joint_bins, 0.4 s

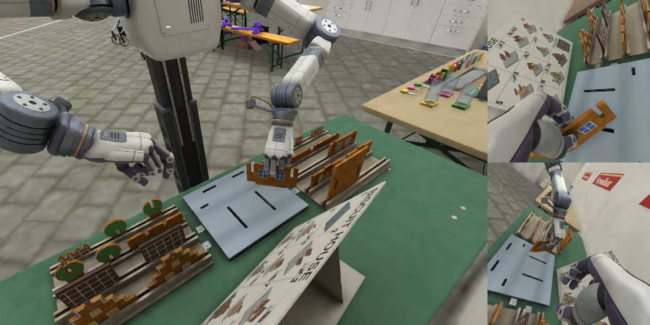R joints -67 111 39 101 155 -39 -90, 478 -284 274, 6 21 -98, 26 94 22, 31, tips 15 24 124, 23 70 126, 6 70 125, -10 40 67, -22 39 60. L joints 55 37 -89 101 43 -41 25, 485 42 116, -1 0 -100, -62 78 0, 2, tips 15 -37 124, 23 -54 125, 6 -53 125, -10 -42 56, -22 -41 51. Torso joints 839. Base. Camera 914 -356 618, -64 44 -63, 59 81 -4

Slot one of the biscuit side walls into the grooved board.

128 128 128 128 128 128 128 83 128 128 128 128 128 128 128 128 128 128 128 128 128 128 128 148 95 109 95 194 144 49 0 128 128 128 128 128 128 128 128 128 128 128 128 128 128 128 128 128 128 128
